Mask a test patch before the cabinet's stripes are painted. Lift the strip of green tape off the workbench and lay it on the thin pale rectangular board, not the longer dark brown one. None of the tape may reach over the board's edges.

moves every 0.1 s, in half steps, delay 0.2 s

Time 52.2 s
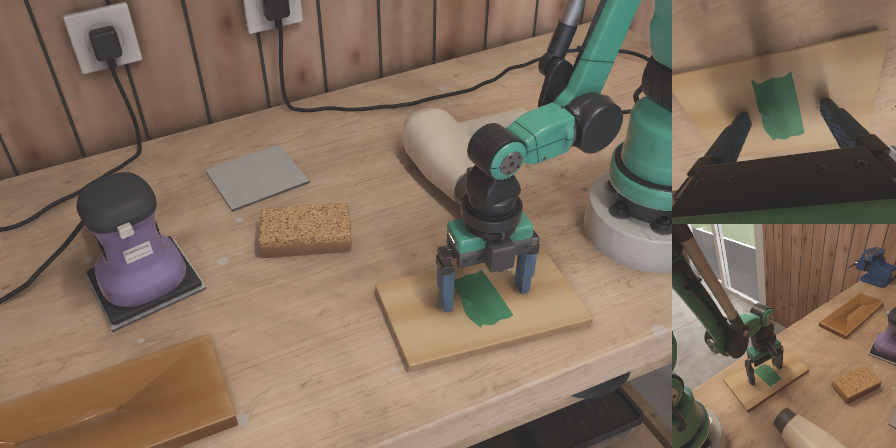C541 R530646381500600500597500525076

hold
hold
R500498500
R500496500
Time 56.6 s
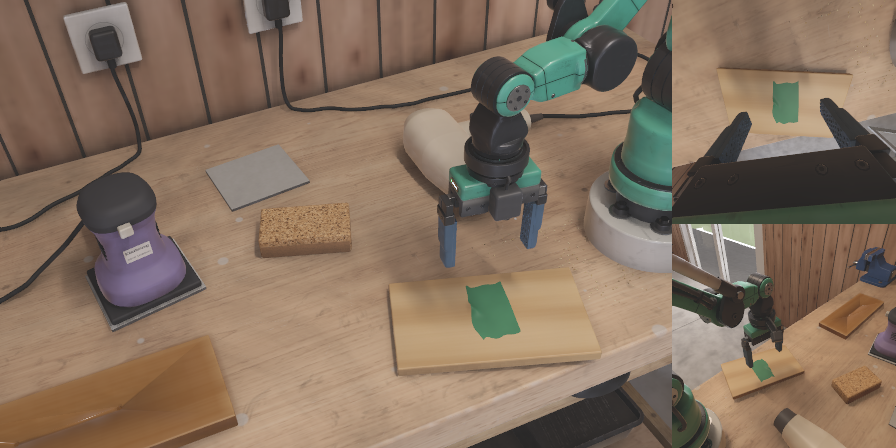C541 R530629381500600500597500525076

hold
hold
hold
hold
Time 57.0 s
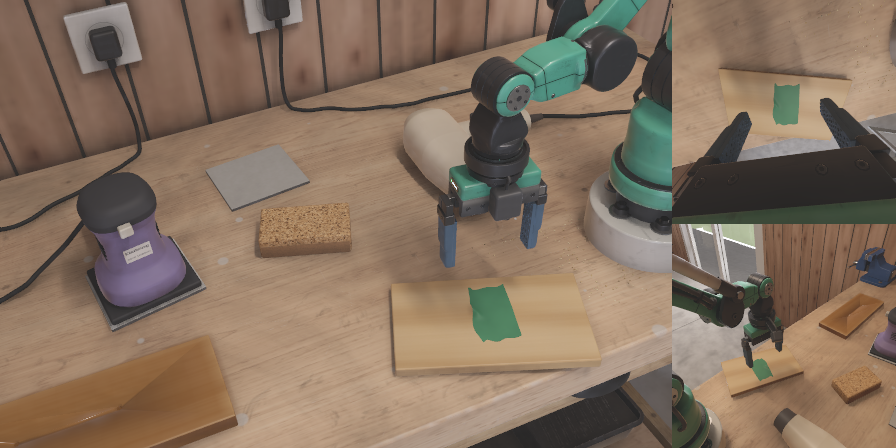C541 R530629381500600500597500525076

hold
hold
hold
hold
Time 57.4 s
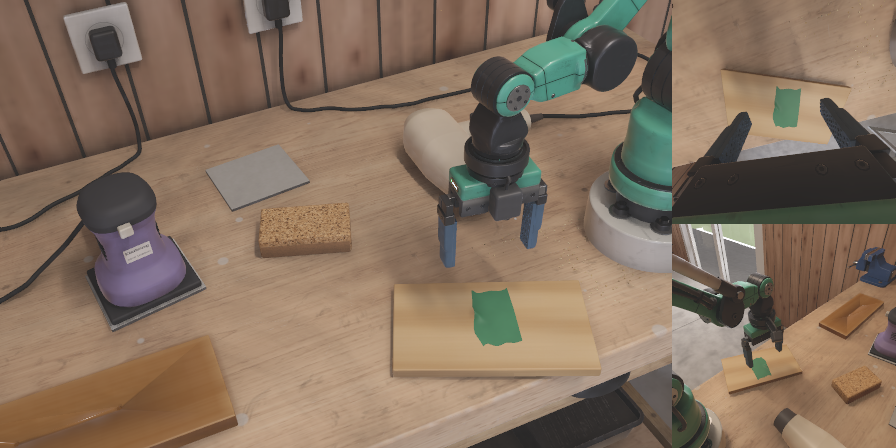C541 R530629381500600500597500525076

hold
hold
hold
hold
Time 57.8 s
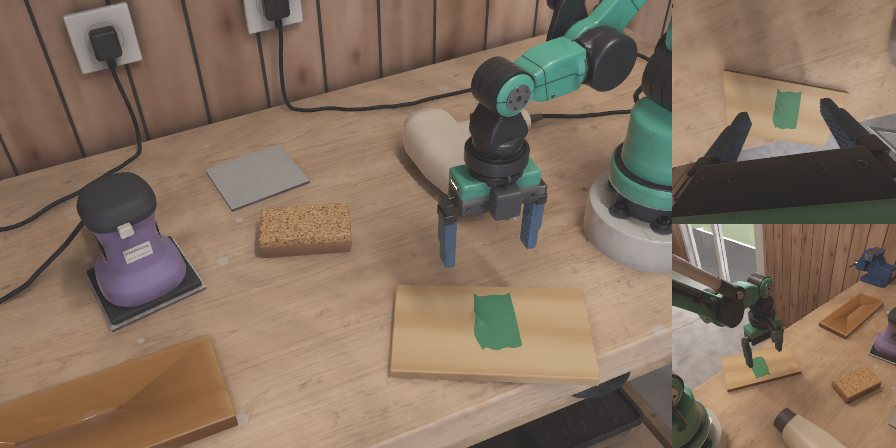C541 R530629381500600500597500525076

hold
hold
hold
hold
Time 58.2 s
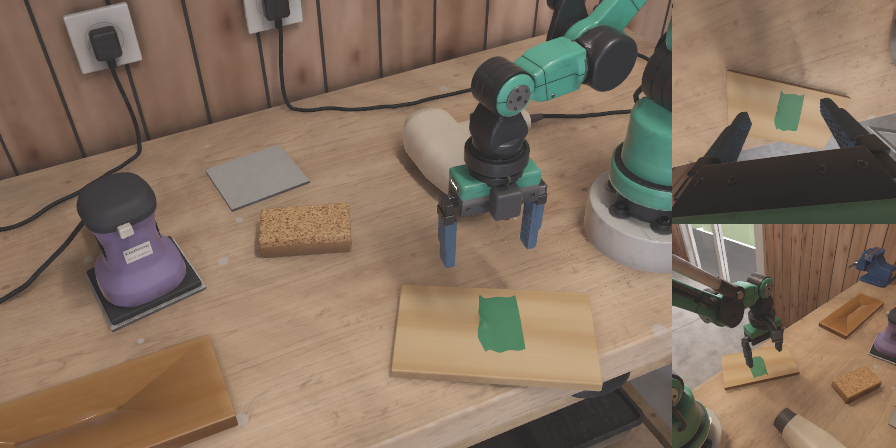C541 R530629381500600500597500525076

hold
hold
hold
hold
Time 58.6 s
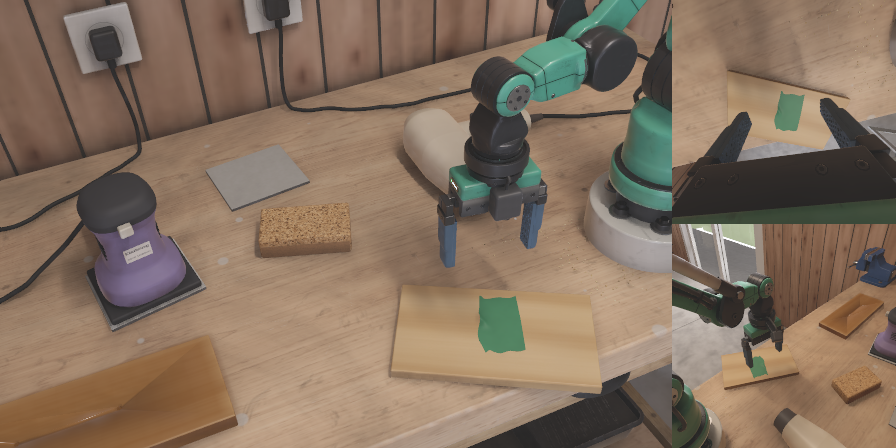C541 R530629381500600500597500525076

hold
hold
hold
hold
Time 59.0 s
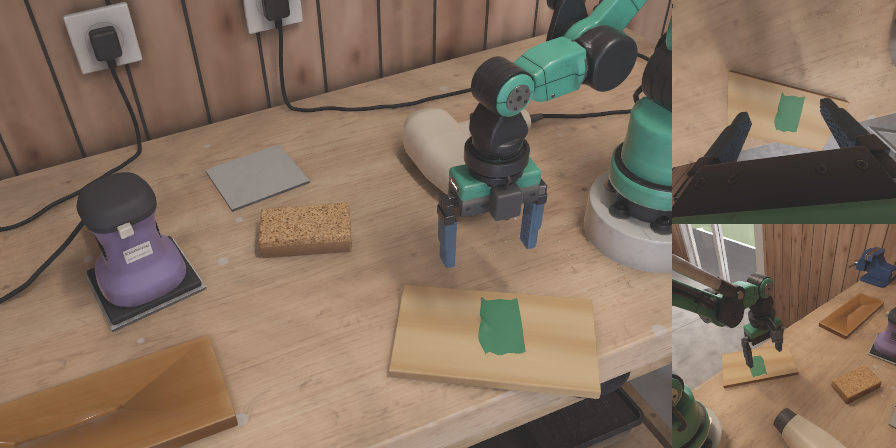C541 R530629381500600500597500525076

hold
hold
hold
hold
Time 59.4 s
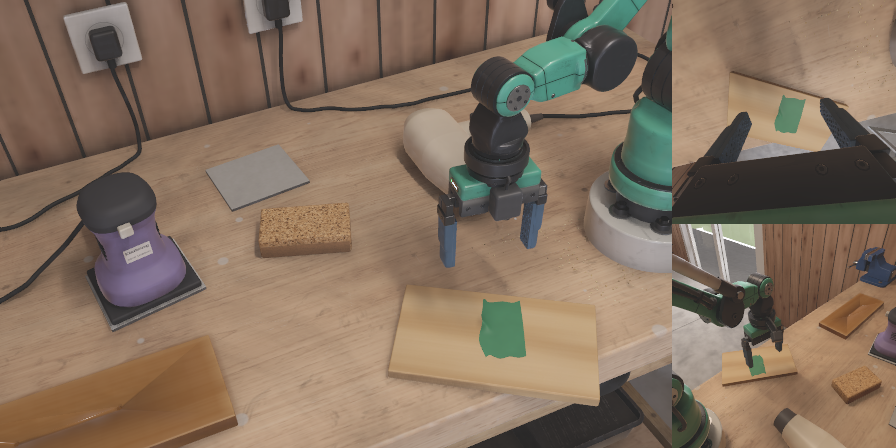C541 R530629381500600500597500525076

hold
R501516484500516500500
R502532467500532500500
R502540459500540500500
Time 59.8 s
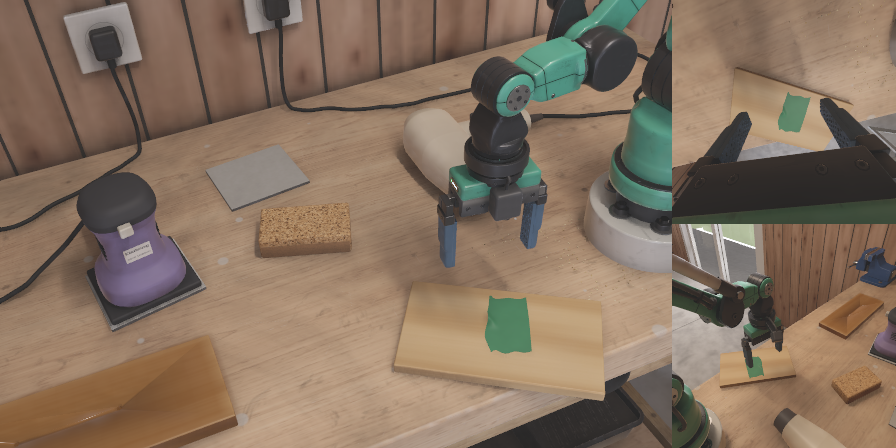C541 R530629381500600500597500525076

R502540457500540500500
R502538459500540500500
R503538461500538500500
R501536475500524500500
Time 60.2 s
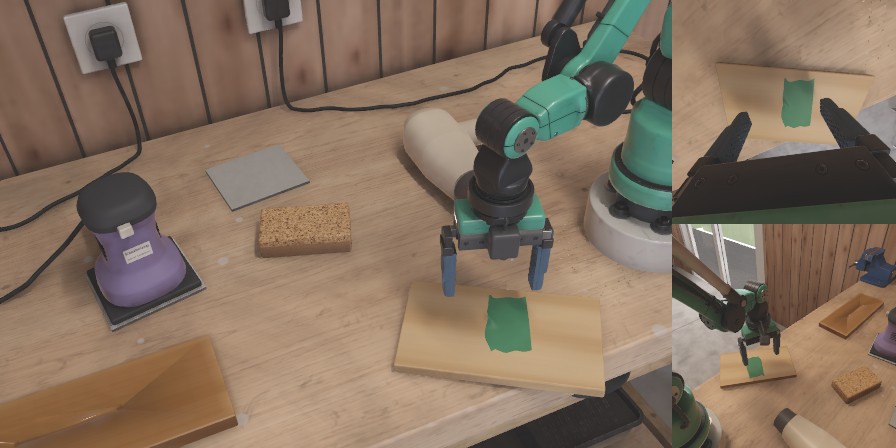C541 R531637373500600500600500500076

R500534490
R500524498498502500500
R500516500
R500508500
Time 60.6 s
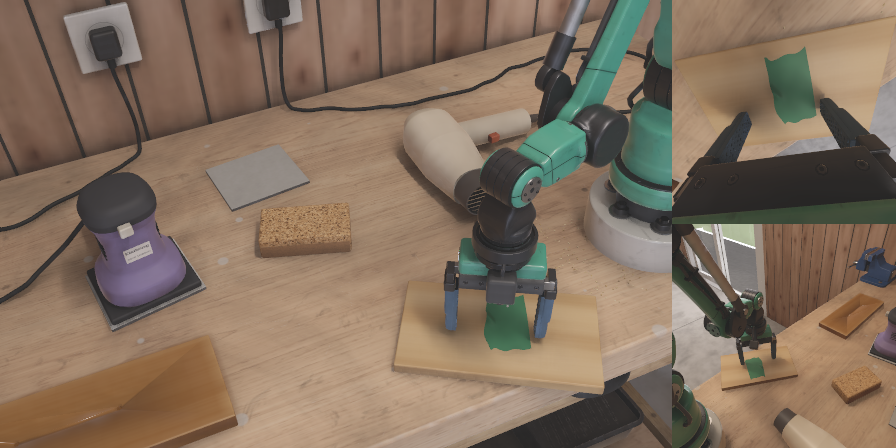C541 R531644368500600501598500482076

R500504500
hold
hold
hold
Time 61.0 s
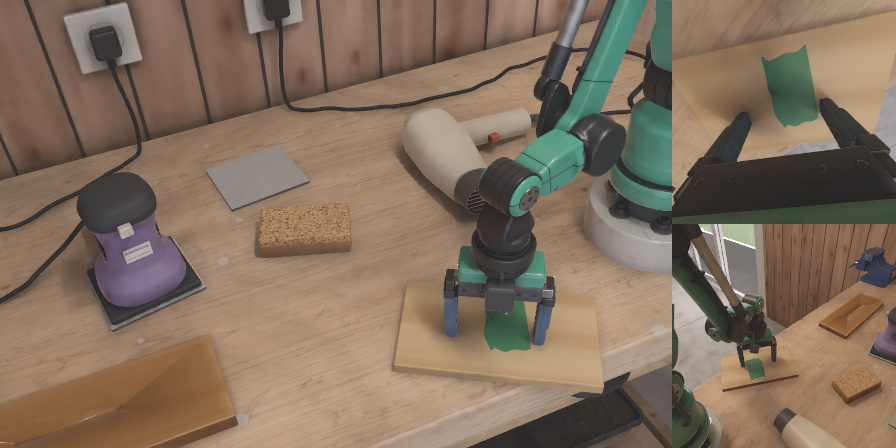C541 R531646368500600500598500482076

hold
hold
hold
hold
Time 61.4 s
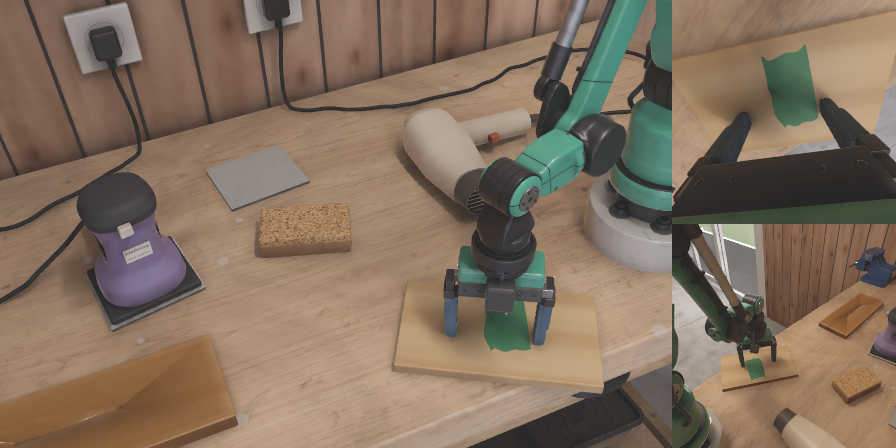C541 R531646368500600500598500482076

R500504508500494500500
R499504515500486500500
R500504518500482500500
R500504518500482500500
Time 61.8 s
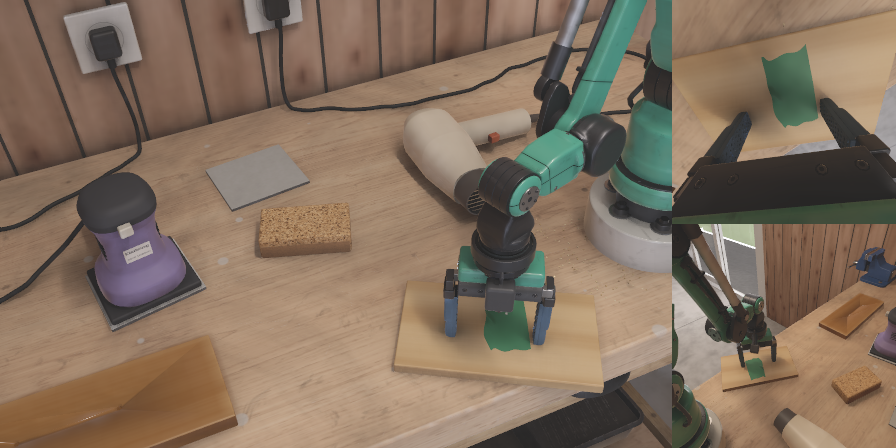C541 R531646368500600500599500483076

R498504519500482500500
R498504519500482500500
R498504521500482500500
R498504519500484500500
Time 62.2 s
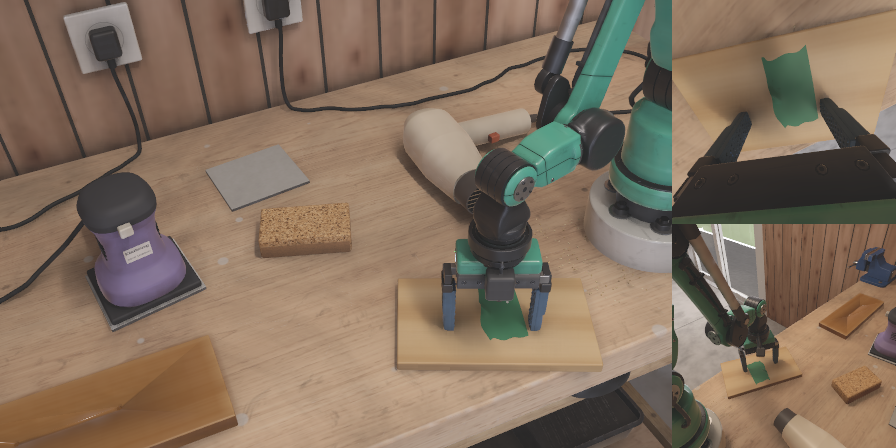C541 R531646372500600500600500495076

R498504519500484500500
R500504518500482500500
R500504518500482500500
R498504519500482500500
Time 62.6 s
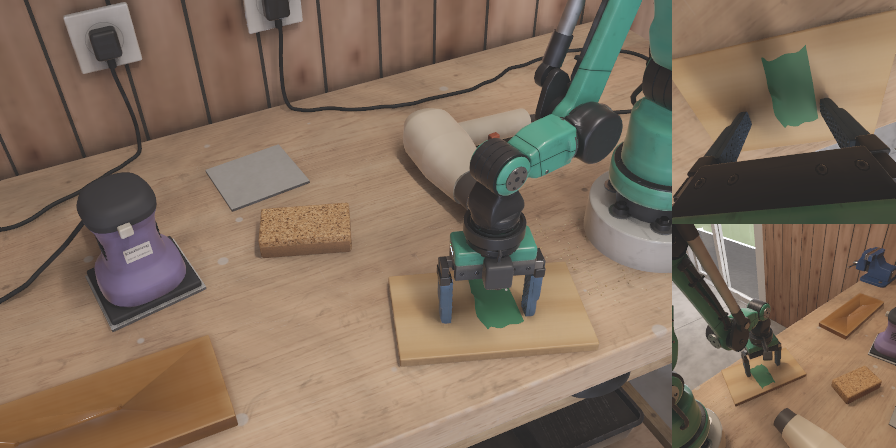C541 R530646375500600500600500507076

R498504519502484500500
R498504519502484500500
R498504513500488500500
hold
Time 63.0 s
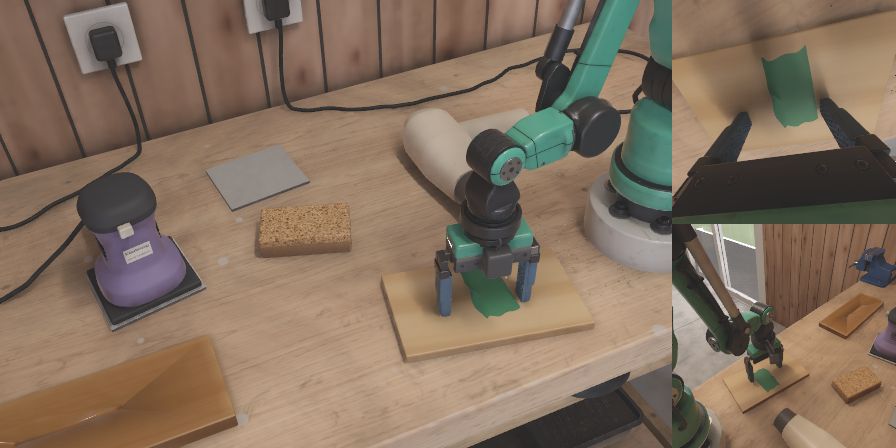C541 R530646379500600500598500518076

hold
hold
hold
hold
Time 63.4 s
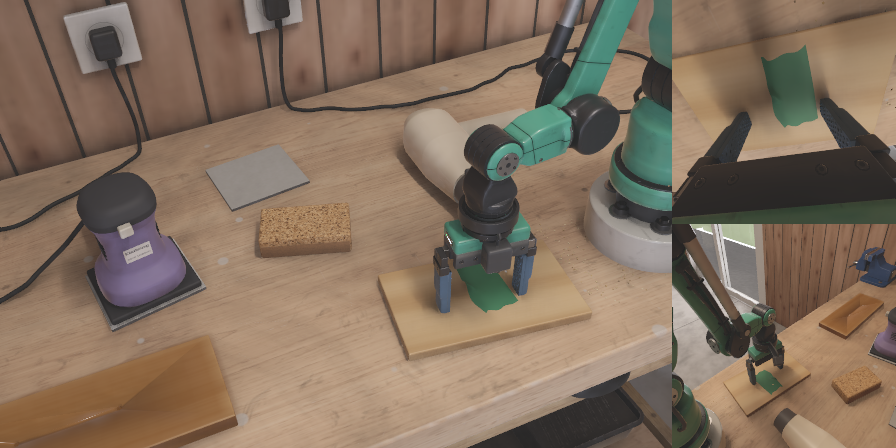C541 R530646380500600500597500523076

hold
hold
hold
hold
